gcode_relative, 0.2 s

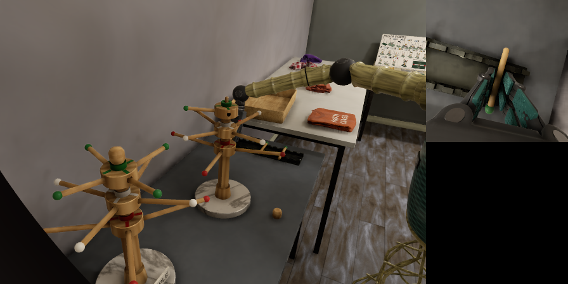R 941 -362 32, -2 31 -95, 100 6 0, 20. Camera 330 903 756, 44 -76 -47, -86 -51 2

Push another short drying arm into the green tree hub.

G91 G1 X-0.8 Y-0.5 Z0.0 A0.0 B0.1 C-0.1 S0.5
